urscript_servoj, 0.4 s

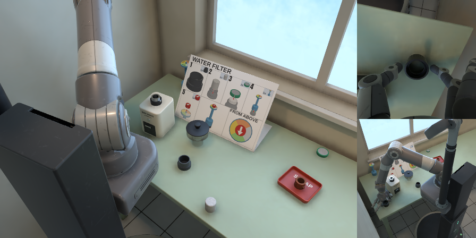R joints -35 58 6 103 -22 24 -36, 451 338 34, 0 0 -100, 12 99 0, 71, tips 0 -48 176, 30 125 157, 0 46 178, -30 125 157. Torso joints 887. Base. Camera -315 -423 993, 64 36 -68, 46 -89 -4
servoj([-0.6181, 1.0061, 0.1131, 1.7932, -0.3766, 0.4165, -0.6256])
rq_move(137)
set_thumb([0.000, -0.048, 0.176])
set_index([0.030, 0.125, 0.157])
set_middle([0.000, 0.046, 0.178])
set_ring([-0.030, 0.125, 0.157])
set_torso([0.887])
set_base([0.000, 0.000, 0.0000])

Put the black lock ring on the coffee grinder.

rq_move(154)
set_thumb([0.000, -0.042, 0.176])
set_index([0.030, 0.124, 0.158])
set_middle([0.000, 0.040, 0.178])
set_ring([-0.030, 0.125, 0.156])
set_base([0.000, 0.000, -0.0002])
